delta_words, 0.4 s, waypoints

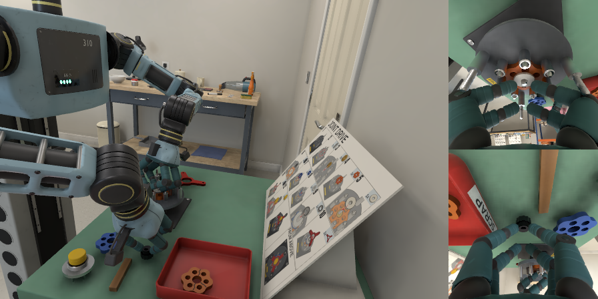R -122 366 434, 8 88 46, -99 0 17, 13, tips 19 -14 131, 19 15 131, -19 11 130, -19 -11 129. L -157 342 579, -25 90 -35, 81 -1 -59, 17, tips 19 17 109, 19 -16 109, -19 -13 108, -19 13 108. Base. Camera 403, 3 34 94, 100 -9 0

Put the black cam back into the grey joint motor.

R right 0 close 13t500505499i500494499m500497499r500503499 L right 1 down 2 close 4t500497498i500501500m500500500r500500500 B500500500
